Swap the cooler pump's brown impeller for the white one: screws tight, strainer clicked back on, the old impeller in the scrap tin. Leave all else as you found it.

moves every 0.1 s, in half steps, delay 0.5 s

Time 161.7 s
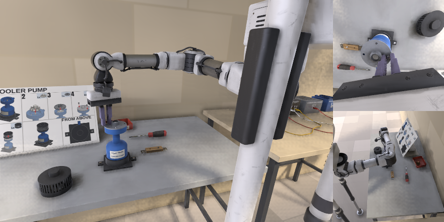C518 R445568414500600500427500432012e528508448

R500500500500376500500
R500502500501374502500
R500500500501374502500
R500500500500374500500
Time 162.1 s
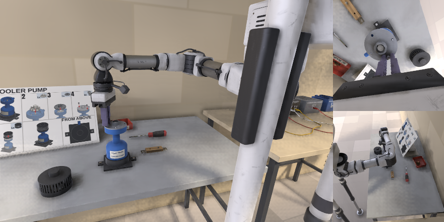C518 R445568414500600500505500400012e528510448

R500500500500376500500
R500500500500376500500
R500500500500376500500
R500500500500374500500
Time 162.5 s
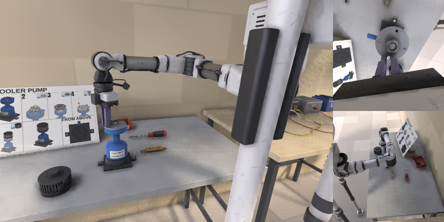C518 R445568414500600500580500440012e528513448

R500500500500374500500
R500500500500374500500
R500500500500374500500
R500500500500374500500
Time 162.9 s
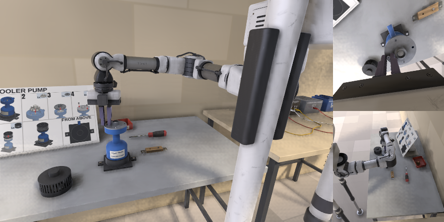C518 R445568414500600500598500521012e528514448

R500500500500384500495
R500500500500424500500
R500500500500468500500
hold
